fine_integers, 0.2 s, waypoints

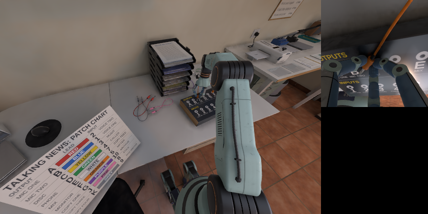R 487 -287 808, -23 9 -97, -60 -80 7, 7, tips 0 -24 146, 6 1 147, -5 1 147. Base. Camera 53 186 1393, 58 -21 -79, -34 -94 0
48693,-28745,80824,-29470,9945,3943,735,0,-2370,14576,558,128,14680,-547,119,14730,0,0,0

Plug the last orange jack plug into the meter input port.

48490,-28911,80134,-29573,10053,4136,1569,0,-806,13945,-1642,-889,13080,1752,-984,13025,3,3,4
